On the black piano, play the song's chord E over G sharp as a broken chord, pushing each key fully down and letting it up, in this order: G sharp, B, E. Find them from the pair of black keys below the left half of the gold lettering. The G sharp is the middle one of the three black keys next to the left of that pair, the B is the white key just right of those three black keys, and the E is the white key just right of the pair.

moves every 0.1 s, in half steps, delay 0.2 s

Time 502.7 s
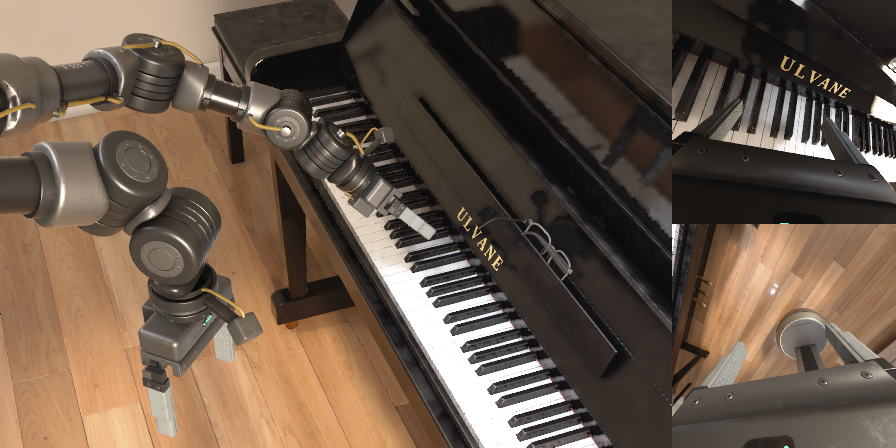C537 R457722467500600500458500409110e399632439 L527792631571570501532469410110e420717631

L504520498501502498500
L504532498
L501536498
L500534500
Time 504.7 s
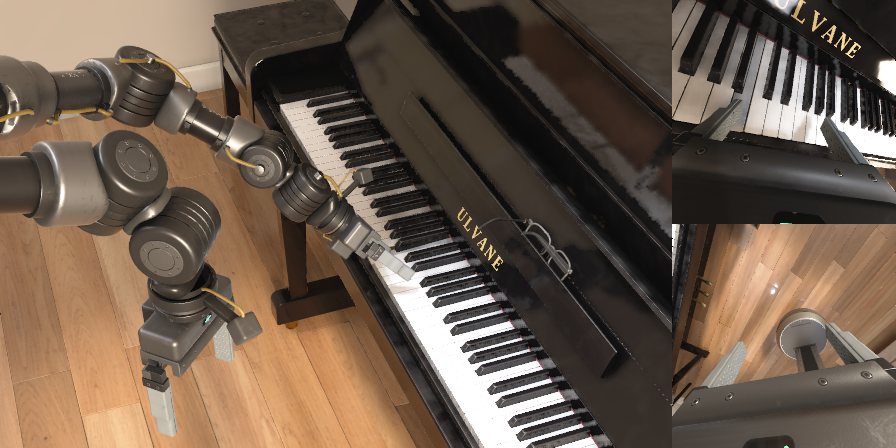C537 R457722467500600500458500409110e399632439 L518803618572569501531469410110e415723631

L501462494
L514454464
L523466430
L529486415
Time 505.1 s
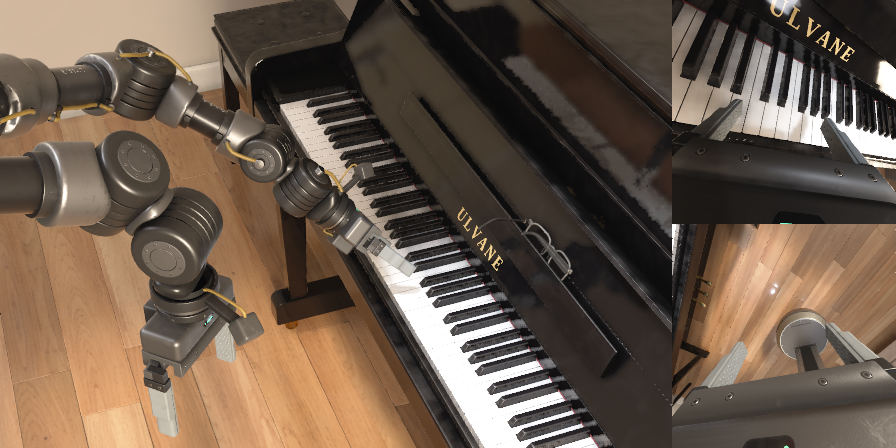C537 R457722467500600500458500409110e399632439 L520797614572570500531469410110e416719632

L528508426
L517526455
L507536481
L499534497
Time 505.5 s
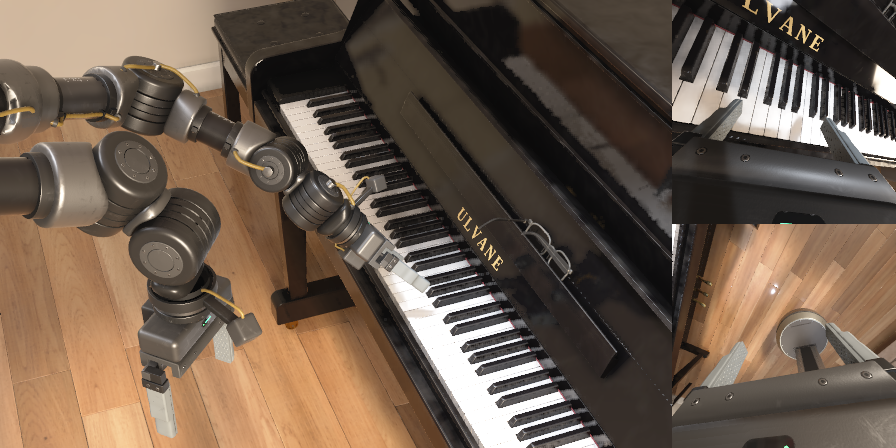C537 R457722467500600500458500409110e399632439 L524799601572570501531469410110e419727626

L498528499500500500500
L500518500
hold
hold
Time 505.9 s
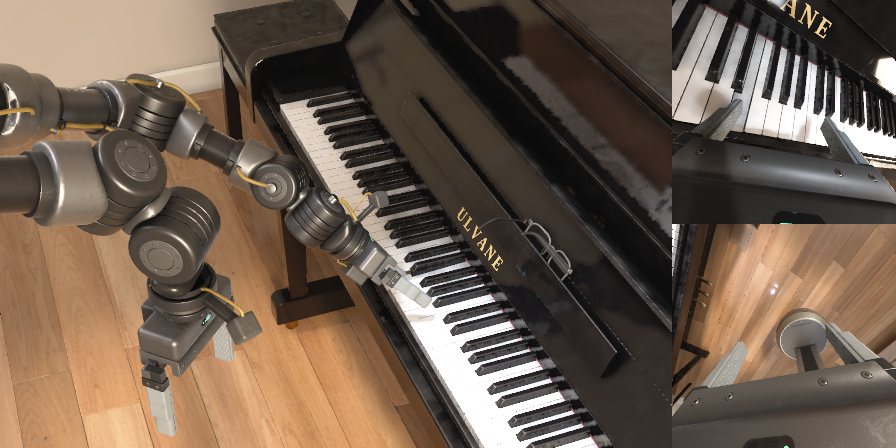C537 R457722467500600500458500409110e399632439 L524803601572569501531470410110e420731624

hold
hold
L500484500e503480511
L498456499
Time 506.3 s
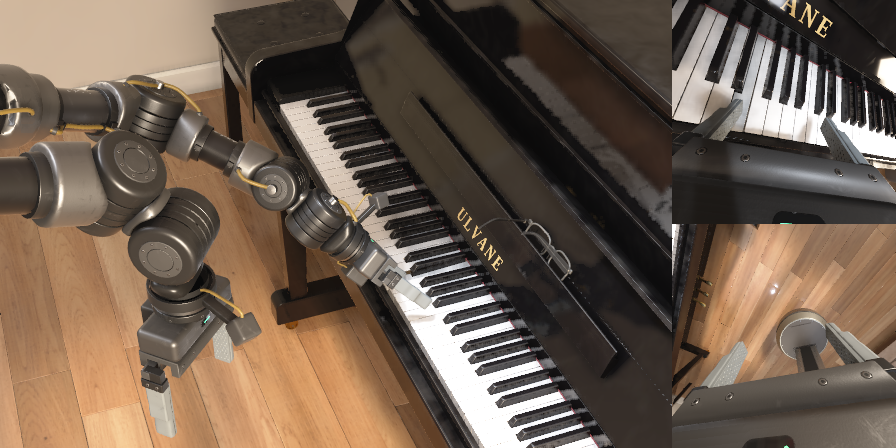C537 R457722467500600500458500409110e399632439 L524803601572570501531470410110e420731623

L492418498
L481398493
L465390489
L452400483
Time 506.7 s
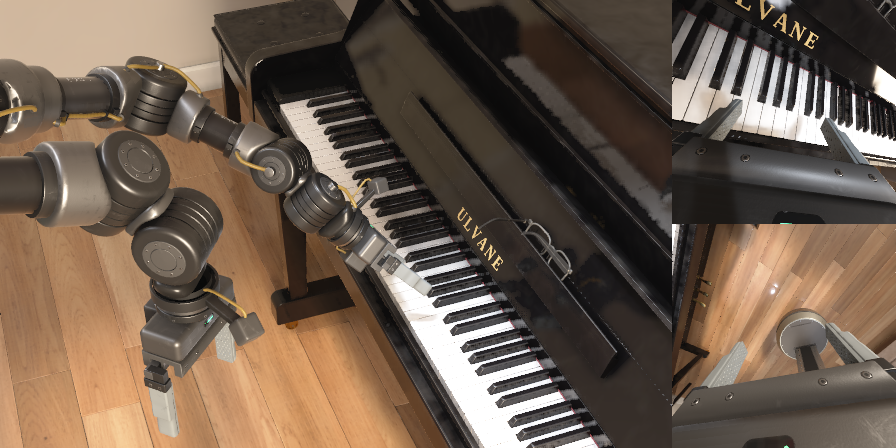C537 R457722467500600500458500409110e399632439 L522788601572570501531469410110e419720630

L451424481
L457448482
L474474489
hold
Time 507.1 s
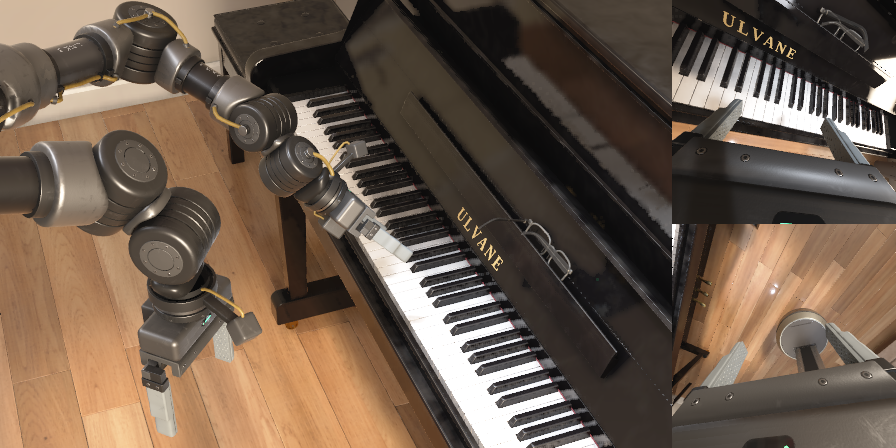C537 R457722467500600500458500409110e399632439 L514775598572570501531469410110e418702637

hold
L500500500
hold
hold
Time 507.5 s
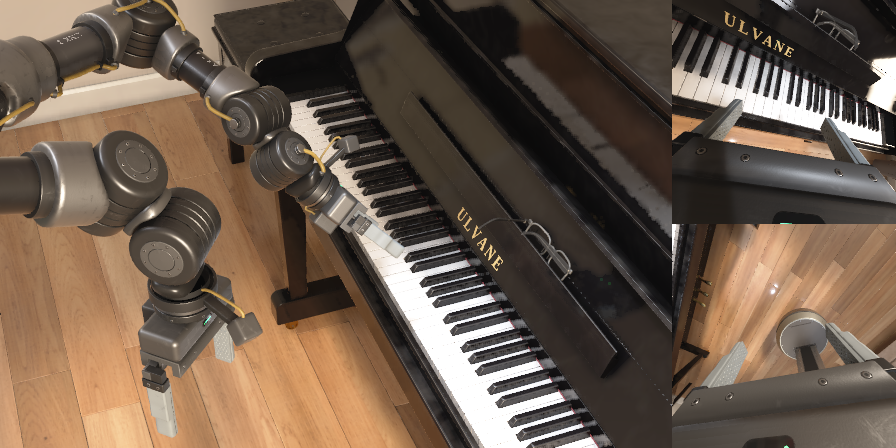C537 R457722467500600500458500409110e399632439 L513773597572570500531469410110e418700637

hold
L498500499
hold
hold
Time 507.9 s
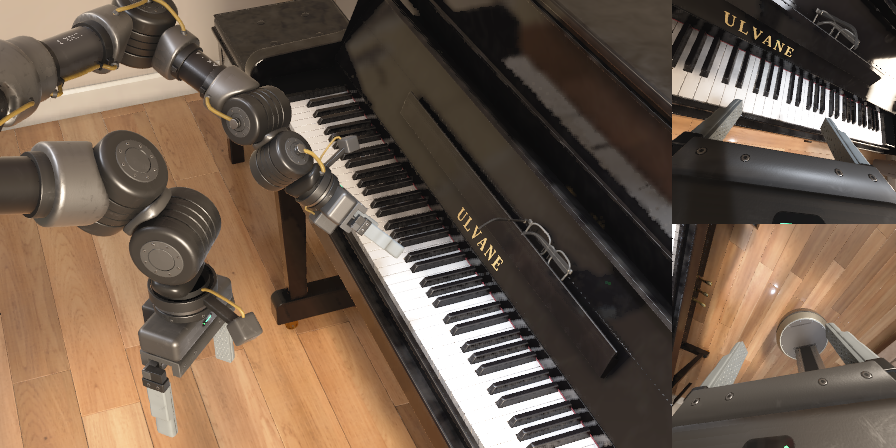C537 R457722467500600500458500409110e399632439 L512773597572570500531469410110e418700637

hold
hold
hold
hold
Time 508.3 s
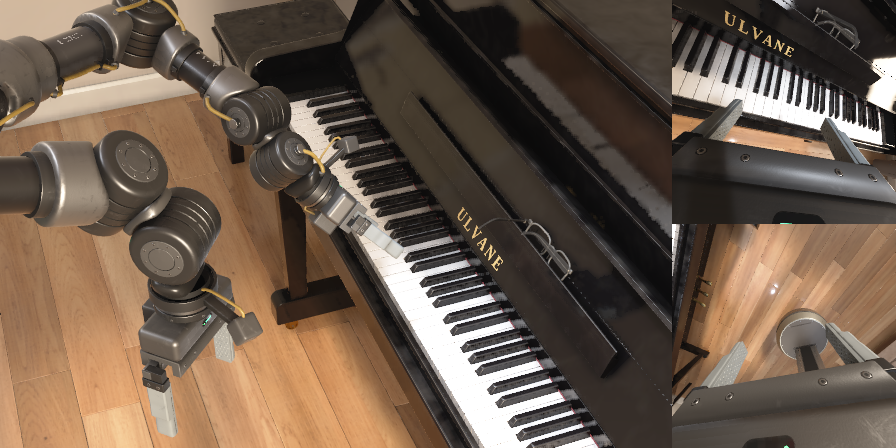C537 R457722467500600500458500409110e399632439 L512773597572570500531469410110e418700637

done
